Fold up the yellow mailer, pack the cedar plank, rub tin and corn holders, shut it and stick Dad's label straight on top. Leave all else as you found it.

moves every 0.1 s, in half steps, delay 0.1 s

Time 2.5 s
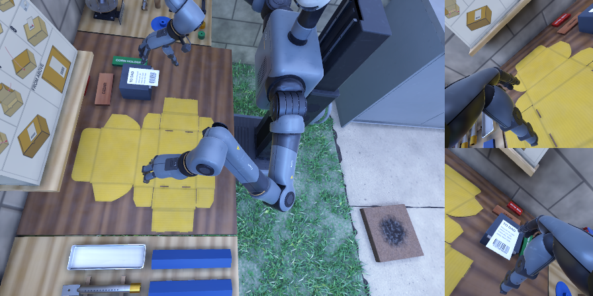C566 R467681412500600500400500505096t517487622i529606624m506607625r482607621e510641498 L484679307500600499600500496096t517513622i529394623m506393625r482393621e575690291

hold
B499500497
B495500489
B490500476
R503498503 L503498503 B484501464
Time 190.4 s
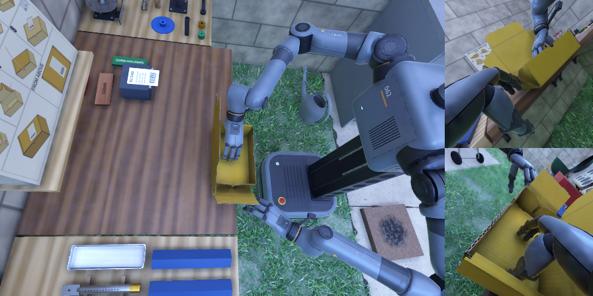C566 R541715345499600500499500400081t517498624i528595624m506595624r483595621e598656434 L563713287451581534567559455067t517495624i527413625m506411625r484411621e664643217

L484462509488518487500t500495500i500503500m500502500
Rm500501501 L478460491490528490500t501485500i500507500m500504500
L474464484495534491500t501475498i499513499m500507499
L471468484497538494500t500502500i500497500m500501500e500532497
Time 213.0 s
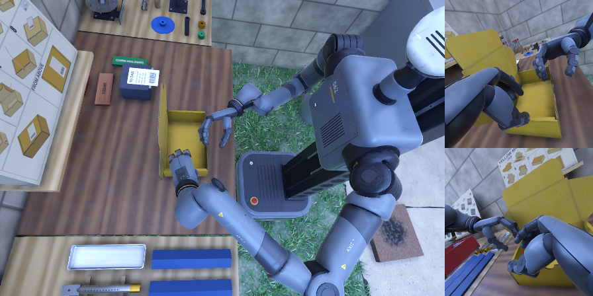C566 R519685335489537408401484505036t517520624i526573625m506573625r485573621e620701423 L501688315515590540553527419036t517479623i526427625m506427624r485426621e580652229

R479498531504498496500 L500494503518474481500e519494488
R479498531504496496500 L501496504519474482500
R479498531504496496500 L498496504517472484500
R479498531504498496500 L498496504516472482500
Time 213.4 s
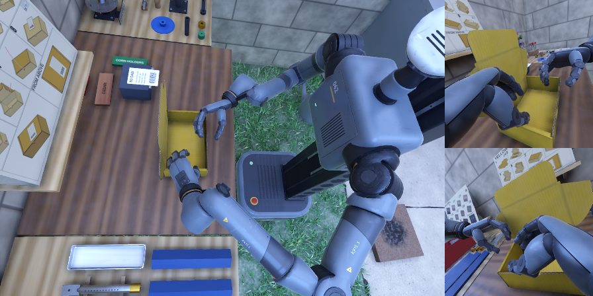C566 R514685342493540409401487502036t517520624i526573625m506573625r485573621e614697432 L500686316517582555572528436036t517479623i526427625m506427624r485426621e584652227

R479500531506498495500 L501496504518474481500
R478498529506498495500 L501498504518474481500
R478498529503498494500 L500496506519474482500
R478498529503498494500 L503496506519474482500
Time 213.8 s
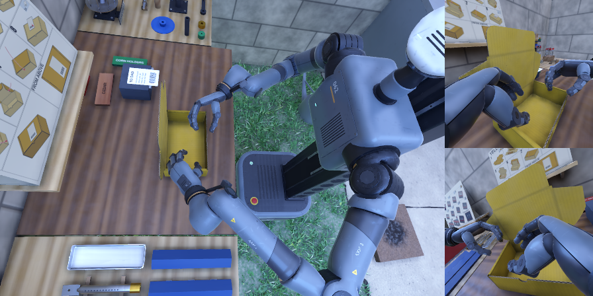C566 R510685349496543410400491501036t517520624i526573625m506573625r485573621e609693439 L501685318516571569587524456036t517479623i526427625m506427624r485426621e588650225

R479498531504498496500 L503498506518472481500
R479498531504498496500 L503498506516472482500
R479500531506498495500 L500496506517474484500
R478498529506498495500 L500498506519474482500
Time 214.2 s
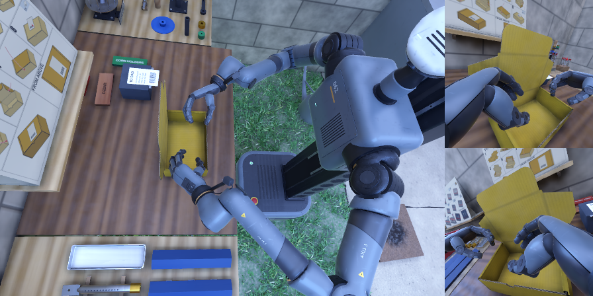C566 R505684356499546411400495499036t517520624i526573625m506573625r485573621e604688445 L501684319509559580596516478036t517479623i526427625m506427624r485426621e591646222

R478500529504498496500 L503498506518474481500e520522498
R479498531504498496500 L504496507518474481500
R479496531504496496500 L504498504520472481500
R482510522504498496500 L501510501516476485500
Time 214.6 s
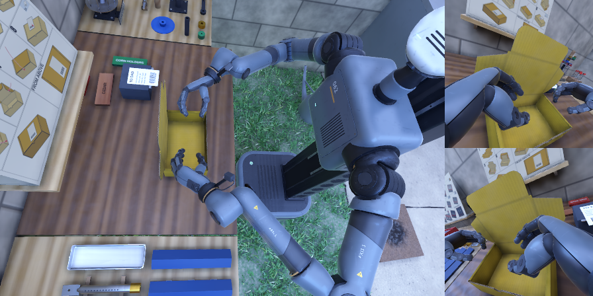C566 R500684363502549413400499497036t517520624i526573625m506573625r485573621e600682449 L501682321500546589600503498036t517479623i526427625m506427624r485426621e597657223

R491530511 L499530499
R499540501 L499540499
R500536500 L500538500
R500530500 L501530501
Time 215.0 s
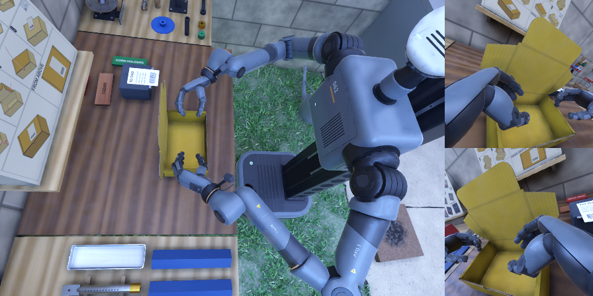C566 R499691364503550414400500496036t517520624i526573625m506573625r485573621e601683449 L501689321497544590600500504036t517479623i526427625m506427624r485426621e600665226

R501524499 L501524501
R501516499 L499516501
Rr500501500
Lr500500499
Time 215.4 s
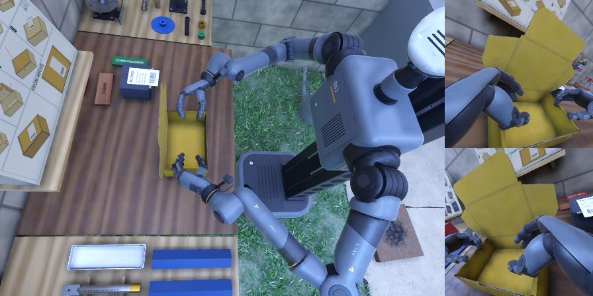C566 R500694364502550414400499496036t517520624i526573625m506573625r485573621e601684449 L501692322496544590600501503036t517479623i526427625m506427624r485427621e600666227

hold
hold
R499514499 L500514500
R497520497 L500520503
R499524499 L498526504r500499501
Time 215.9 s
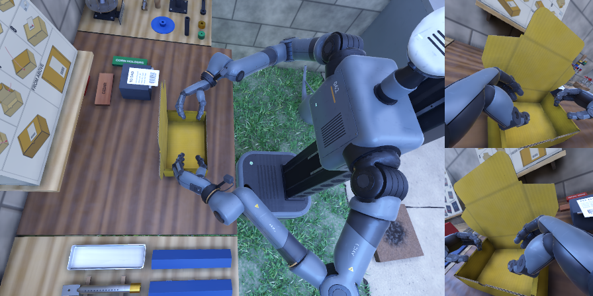C566 R500694363502551414400498496036t517520624i526573625m506573625r485573621e601684448 L501692322496544590600502503035t517479623i526427625m506427624r485427620e600667227

R497528497 L497530503
R497532497 L496534504
R497536497 L496538504
R496536498
